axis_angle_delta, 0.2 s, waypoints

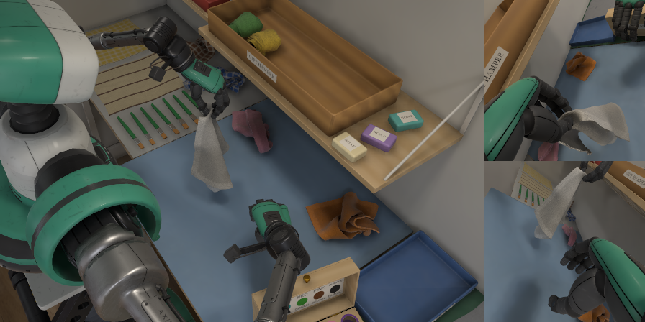R 340 -202 204, 10 24 -97, 38 89 26, 52, tips 15 13 124, 21 80 125, 4 81 125, -13 81 121, -28 83 109. L 391 87 323, 0 1 -100, -72 69 1, 2, tips 16 -42 123, 21 -59 125, 5 -59 125, -12 -54 122, -28 -56 109. Base. Camera -26 -653 1092, 38 55 -75, 83 -56 1

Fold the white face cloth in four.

right gripper: 5.2; thumb: -0.1 0.0 0.0; index: 0.0 0.0 0.0; middle: 0.0 0.0 0.0; ring: 0.0 0.1 0.0; little: 0.0 0.0 0.0
left position: 0.0 0.0 0.0; gripper: 0.0; thumb: 0.1 -1.1 -0.4; index: -0.1 0.9 -0.3; middle: -0.1 0.4 -0.1; ring: 0.0 0.0 0.0
